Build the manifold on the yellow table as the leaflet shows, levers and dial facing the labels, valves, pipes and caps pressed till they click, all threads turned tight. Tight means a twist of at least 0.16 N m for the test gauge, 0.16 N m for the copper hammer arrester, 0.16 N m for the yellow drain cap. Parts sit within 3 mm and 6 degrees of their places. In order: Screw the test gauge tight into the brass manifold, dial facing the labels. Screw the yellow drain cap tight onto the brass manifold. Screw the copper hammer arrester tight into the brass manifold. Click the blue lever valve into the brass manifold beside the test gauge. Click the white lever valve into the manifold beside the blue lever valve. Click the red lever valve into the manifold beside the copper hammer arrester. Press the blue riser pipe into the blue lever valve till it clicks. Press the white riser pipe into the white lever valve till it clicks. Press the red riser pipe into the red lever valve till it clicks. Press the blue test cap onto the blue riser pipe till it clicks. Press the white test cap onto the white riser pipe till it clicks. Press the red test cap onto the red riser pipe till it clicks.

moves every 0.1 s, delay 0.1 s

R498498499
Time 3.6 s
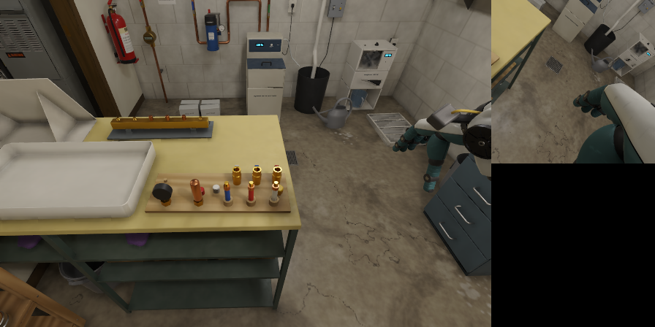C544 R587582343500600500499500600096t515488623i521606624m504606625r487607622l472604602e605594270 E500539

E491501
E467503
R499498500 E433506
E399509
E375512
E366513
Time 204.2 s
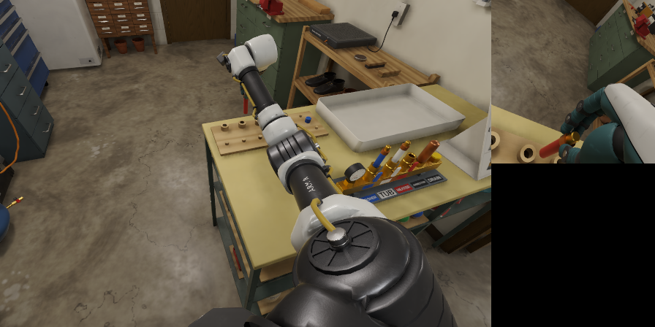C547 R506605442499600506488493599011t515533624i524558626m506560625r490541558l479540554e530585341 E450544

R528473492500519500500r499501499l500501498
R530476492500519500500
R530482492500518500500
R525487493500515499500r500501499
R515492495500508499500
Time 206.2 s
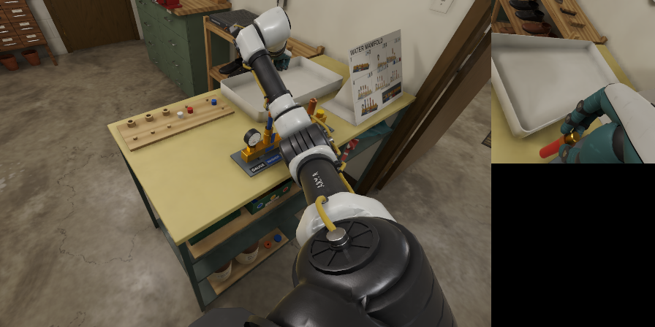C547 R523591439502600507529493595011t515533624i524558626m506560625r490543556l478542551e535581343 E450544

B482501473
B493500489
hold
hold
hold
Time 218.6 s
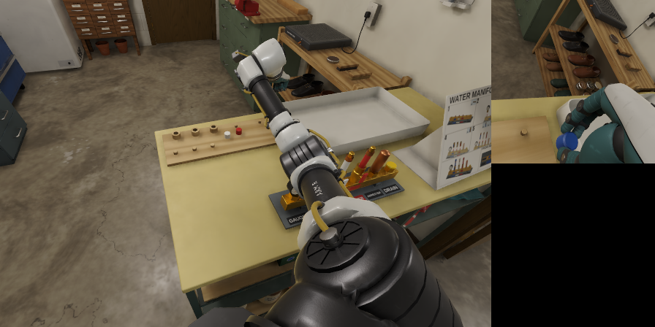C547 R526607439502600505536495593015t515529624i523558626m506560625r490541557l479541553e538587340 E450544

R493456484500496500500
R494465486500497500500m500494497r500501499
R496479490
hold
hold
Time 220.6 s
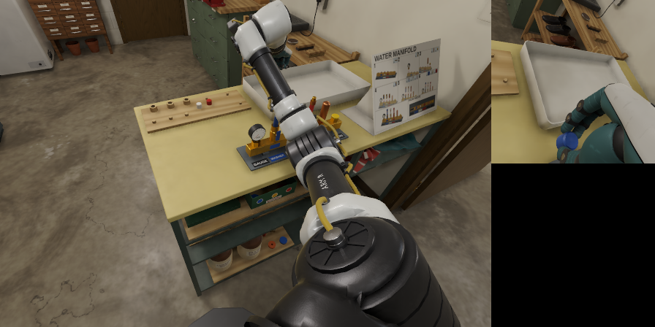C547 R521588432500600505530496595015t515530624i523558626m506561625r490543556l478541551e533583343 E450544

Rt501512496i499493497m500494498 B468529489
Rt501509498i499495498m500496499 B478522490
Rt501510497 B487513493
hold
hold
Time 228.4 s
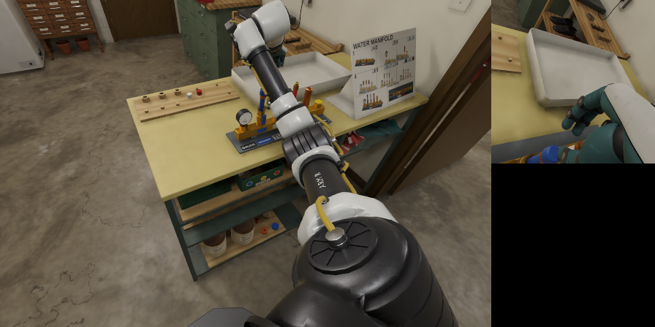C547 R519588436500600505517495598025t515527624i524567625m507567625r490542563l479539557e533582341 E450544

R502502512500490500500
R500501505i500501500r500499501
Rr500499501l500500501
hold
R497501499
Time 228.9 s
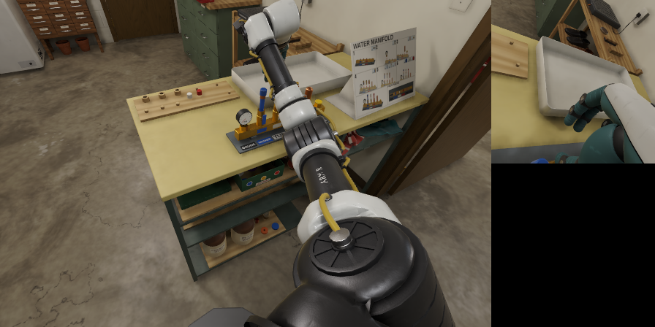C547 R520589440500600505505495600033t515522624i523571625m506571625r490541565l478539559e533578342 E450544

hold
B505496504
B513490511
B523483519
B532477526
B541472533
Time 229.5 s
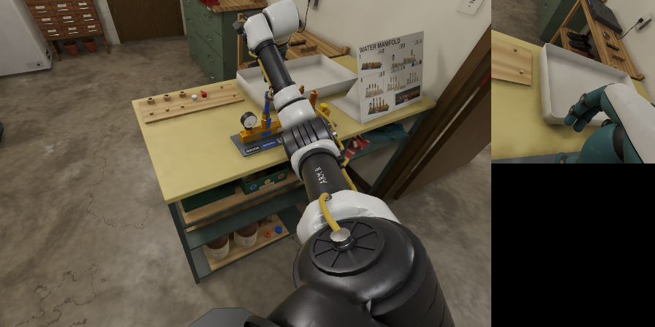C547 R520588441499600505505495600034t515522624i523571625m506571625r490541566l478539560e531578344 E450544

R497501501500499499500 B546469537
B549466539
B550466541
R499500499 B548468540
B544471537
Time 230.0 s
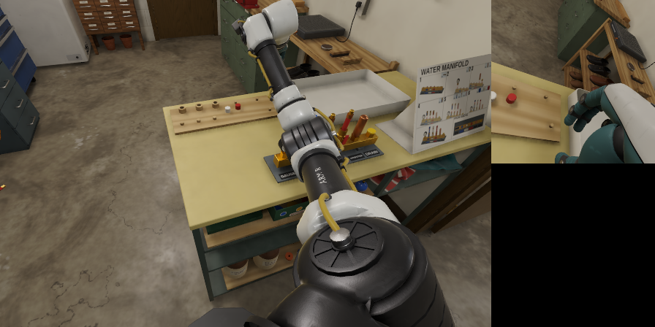C547 R521588440501600505504495600034t515522624i523571625m506571625r490541566l478539560e536578343 E450544

B538473531
B530478525
B522483518
B511492510
hold
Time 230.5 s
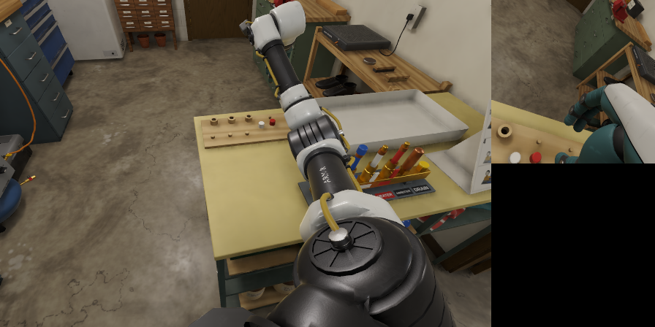C547 R525590441500600505504495600034t515522624i523571625m506571625r490541566l478539560e540577342 E450544

hold
hold
hold
hold
hold
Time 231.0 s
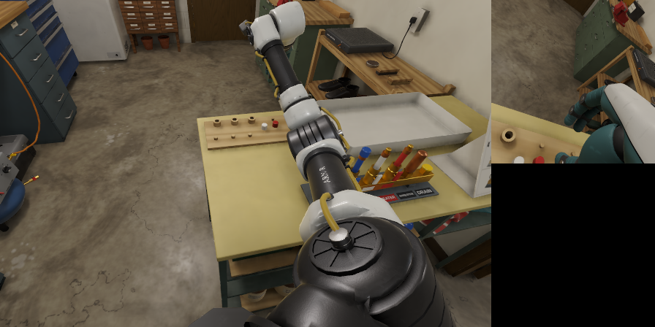C547 R525589442500600505504495600034t515522624i523571625m506571625r490541566l478539560e539577345 E450544

hold
hold
hold
hold
R500512498
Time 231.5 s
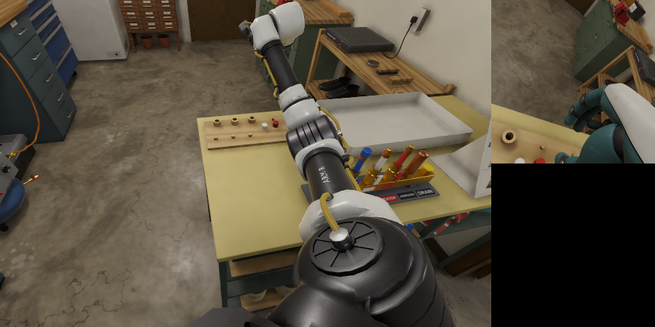C547 R525589442500600505504495600034t515522624i523571625m506571625r490541566l478539560e539577344 E450544

R500528499
R502541498
R502544498
R502546498
R500547498
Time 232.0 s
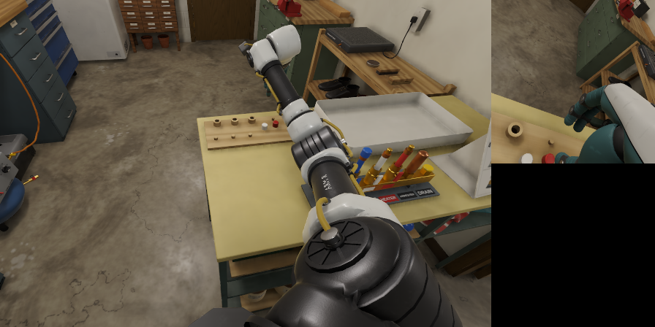C547 R525604442500600505504495600034t515522624i523571625m506571625r490541566l478539560e544583341 E450544

R500548498
R501547498
R501540498
R501531498
R500517498
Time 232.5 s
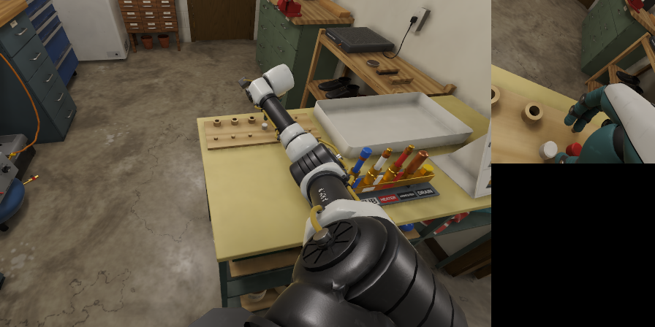C547 R525628442500600505504495600034t515522624i523571625m506571625r490541566l478539560e543591336 E450544

hold
hold
hold
hold
R501497498
R502496498
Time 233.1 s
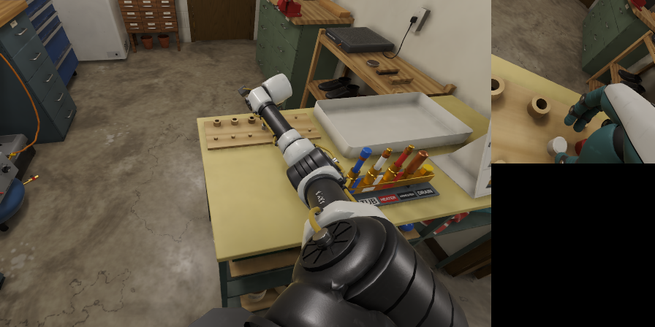C547 R525633442500600505504495600034t515522624i523571625m506571625r490541566l478539560e542593336 E450544

R503495497
hold
hold
hold
R498504497
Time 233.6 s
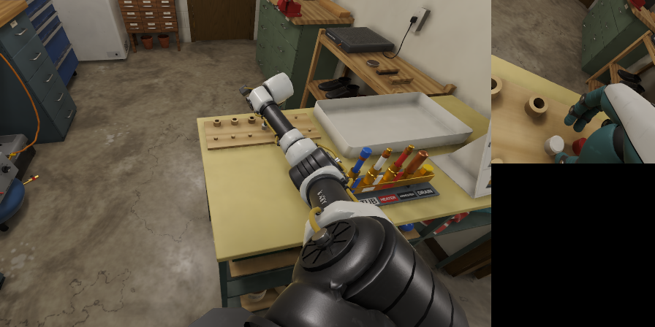C547 R526633442500600505504495600034t515522624i523571625m506571625r490541566l478539560e543592336 E450544

R497511496
R498516496
R500514498
R500508498
hold
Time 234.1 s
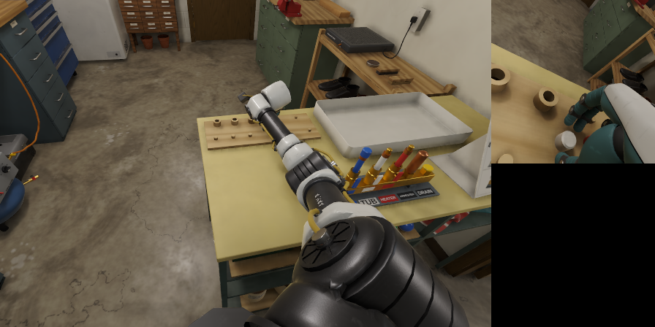C547 R525639441500600505504495600034t515522624i523571625m506571625r490541566l478539560e542594335 E450544

hold
Rt500505500i500495500m500495500
hold
Rt500505500i500495500m500495500
Rt500504500i500495500m500495500
Rt500504500i500495500m500495500
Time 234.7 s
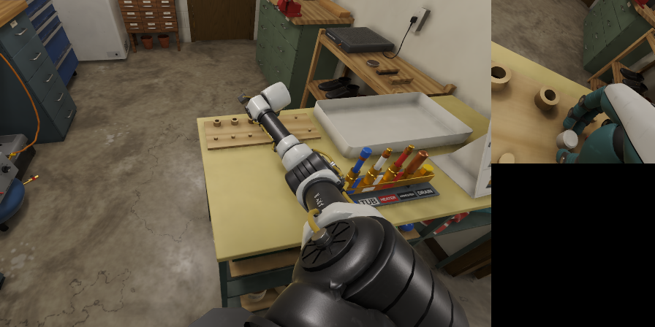C547 R525639441500600505504495600024t515527624i523566625m506566625r490541566l478539560e541595335 E450544

Rt499504500i500495500m500495500
Rt499499500i500495500m499500500
Rm500501500
Rt501507498i500498499m500497498l501500499
Rt502514497i499497499m500494498r500500497l501500497
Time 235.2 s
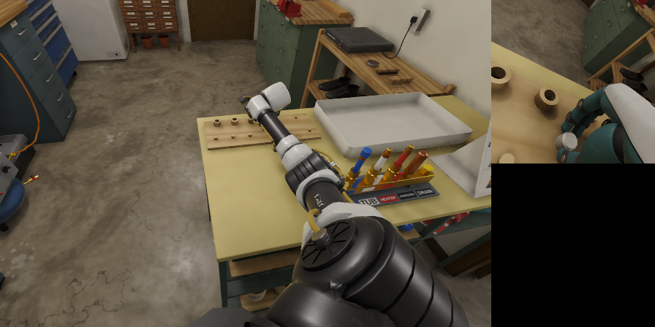C547 R525639441500600505504495600019t515527625i524560626m506563626r490541566l478539560e541595335 E450544

R500496498t502511498i499498499m500495499
R500488498t501510497i499496498m500495498r500500497l501500497
R500476498i499495498m500494498r500500497l501500498
R500464498500504500500t500510497l500500498
R500455497500508500500r500500497l500500498
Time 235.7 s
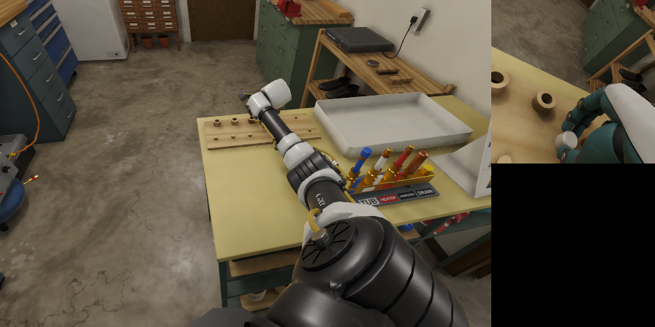C547 R525635441500600505504495600016t516530624i523561625m506562625r490540562l479539556e543594335 E450544

R499449494500511500500t501511497l500500498
R497447491500511500500m499494497r500501497l500501498
R495446488500512500500t501512497i499494498m499493497l500501498
R494446485500512500500t501513496r500501498
R492448481500512500500t501514496i499493498m500493497r500501498l500501499
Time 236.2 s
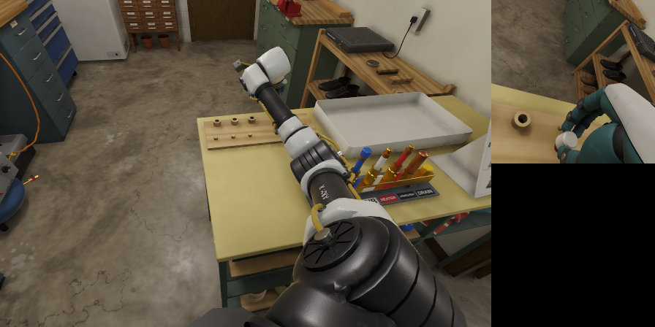C547 R524611439501600505522495597016t516531624i523560625m506562625r490541558l479540553e543588338 E450544

R491451479500511500500l500501499
R491457478500510500500r499501499
R492466480499509500500
R495480487
hold
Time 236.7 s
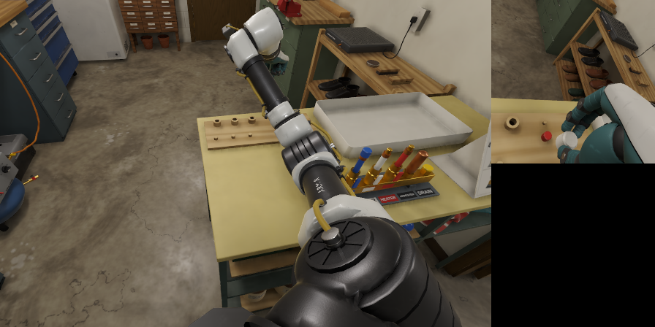C547 R520589429502600505540494592015t516531624i524560625m506561625r490542556l478541551e537585341 E450544

R501498498500500500500
hold
hold
B498502496
B491506484
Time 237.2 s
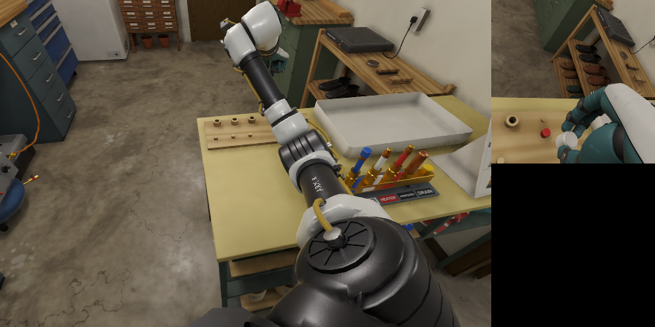C547 R520588428502600505541495591015t516531624i524560625m506561625r490542556l478541551e536584341 E450544

B482513468
B472520451
B466526439
B461530431
B460532428
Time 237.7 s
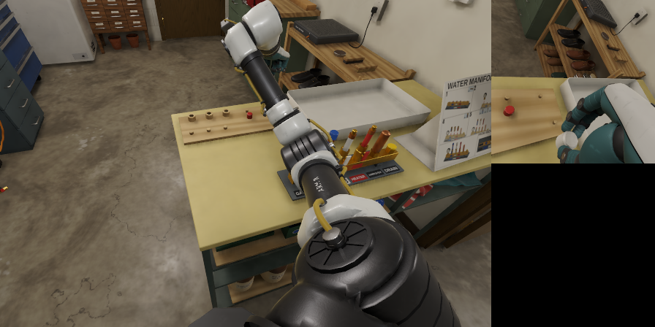C547 R520587427502600505541495591015t516531624i524560625m506561625r490542556l478541551e538584340 E450544

B462530430
B466527437
B472522448
B480515463
B490507481
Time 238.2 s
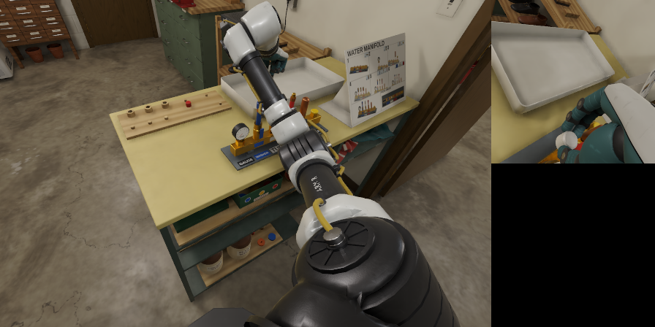C547 R519587429501600505541495591015t516531624i524560625m506561625r490542556l478541551e536585342 E450544

hold
hold
hold
hold
hold
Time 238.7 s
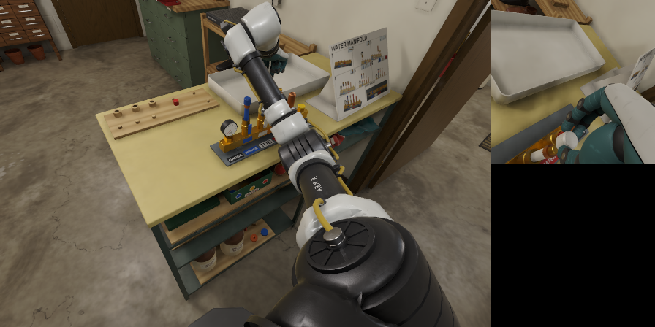C547 R520588428502600504541495591015t516531624i524560625m506561625r490542556l478541551e537584340 E450544

hold
hold
hold
hold
hold
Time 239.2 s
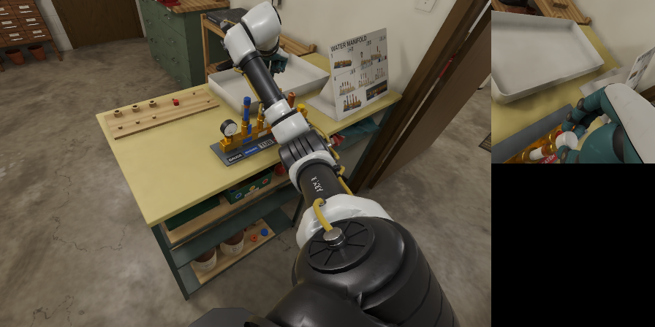C547 R520588428502600505541495591015t516531624i524560625m506561625r490542556l478541551e536585341 E450544

R501504498
R502511498
R502513498t500513496r500501500
R501510499
R500509499
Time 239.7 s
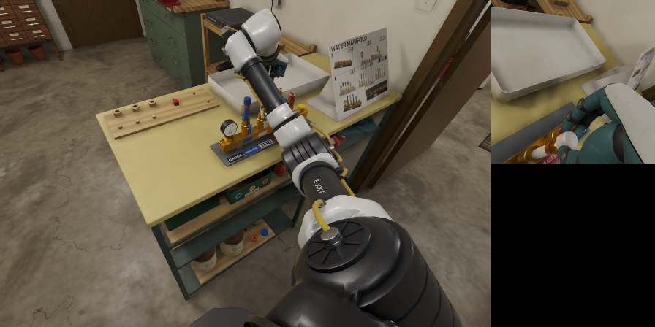C547 R520592428502600505541495591015t515531624i524560625m506561625r490542556l478541551e539586340 E450544

R500508498
R500504498
hold
R500498498
hold
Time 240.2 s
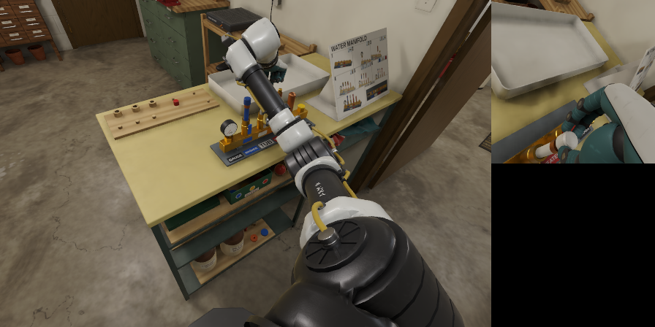C547 R520595428502600505541495591015t515531624i524560625m506561625r490543556l478541551e540587339 E450544

hold
R499501499
R499504500t500510498i499495499m500494498
Rt500503499i500498499m500498499
Rt500499500i500501500m500501500
Rt500497500i500504500m500503500
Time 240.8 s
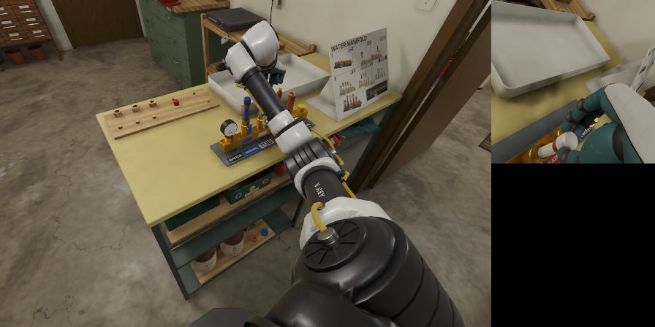C547 R520597429502600505541495591017t515529624i524560625m506562625r490543556l478541551e540588339 E450544

R500496499t500496500i500506500m500505500
R500490499t500494500i500508500m500508500r500499502l500499501
R500484498t500497500m500505500r500498506l501498505
R500485497r500499504l500499504
R500490497
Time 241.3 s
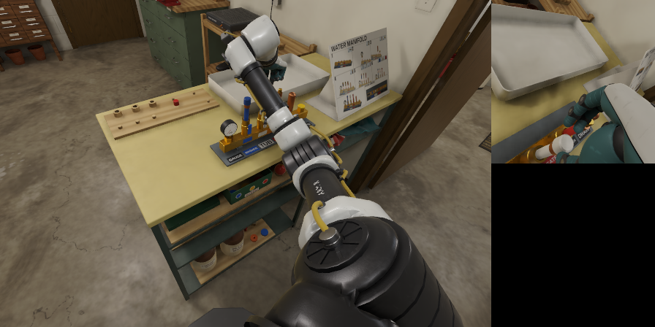C547 R520593429502600505541495591031t514524624i524569625m506570625r490541560l478540554e539587340 E450544

Rr500500502l500500502
hold
Rr500500502
Rt501505500i500495500m500495500r500499504l501499503
hold
Rt500505500i500495500m500495500
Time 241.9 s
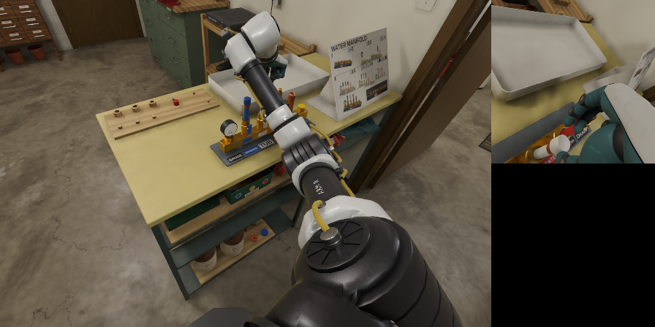C547 R520592428502600505541495591029t515525624i524568625m506568625r490541564l478539558e538586340 E450544

Rt500504500i500495500m500495500
Rt500504500i500495500m500495500
Rt500504500i500495500m500495500
Rt500504500i500495500m500495500
Rt500504500i500495500m500495500
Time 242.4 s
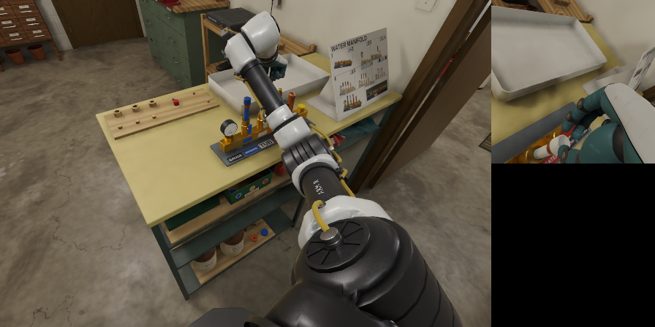C547 R520592428502600505541495591013t515532624i524560625m506560625r490540566l479539560e538586340 E450544

Rt500504500i500494500m500495500
Rt500504500i500494500m500495500
Rt500505500i500495500m500495500
Rt500505500
R500502499t500505500
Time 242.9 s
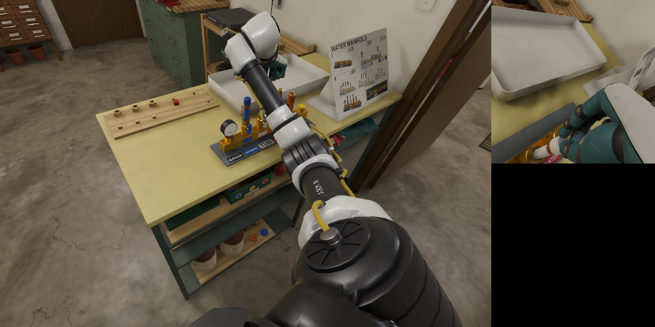C547 R520592428502600505541495591000t515538624i524552626m506552626r490540566l479539560e538586340 E450544

R500509498t500504499i499497499m500498499
R500514498t500507497i499496498m500496498r500500498l500501498
R501514498t501510496i498494497m500495497r500500497l501500497
R500517499t501514495i498493497m499494497r500500497l501501497
R501521500r500500497l501501497
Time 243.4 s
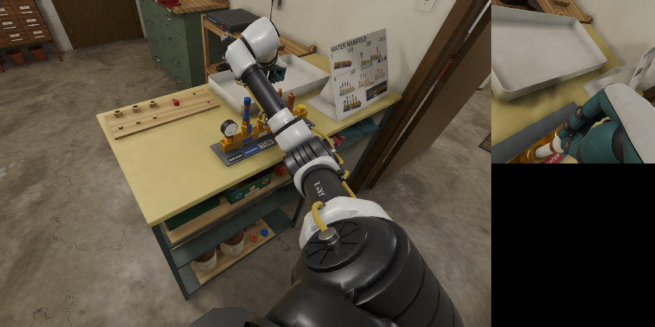C547 R520594429502600506541494591000t516542624i524551625m506549624r490540564l479539558e540588340 E450544

R501523500r500500497
Rr500500497l500500498
R500517500r500500497l500500498
R499507499l500500498
R499501499r500501497l500501498
